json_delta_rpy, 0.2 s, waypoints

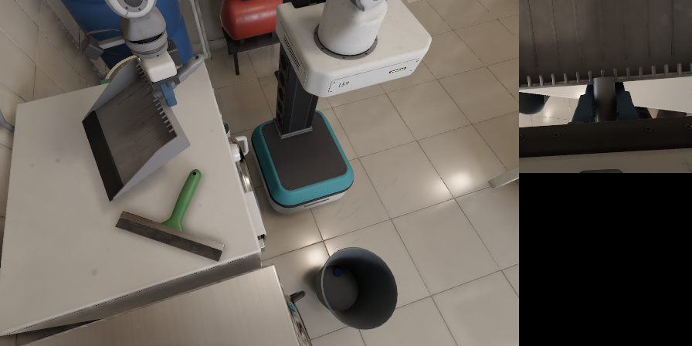R 148 -469 995, 2 -7 -100, -97 -22 0, 22. Camera 577 -385 1436, -40 10 -91, 29 96 -2

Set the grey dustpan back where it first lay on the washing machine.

{"arm": {"position": {"x": -36.3, "y": -56.4, "z": -21.8}, "rotation": {"roll": -4.9, "pitch": -1.0, "yaw": 0.1}, "grip": 0.00}}
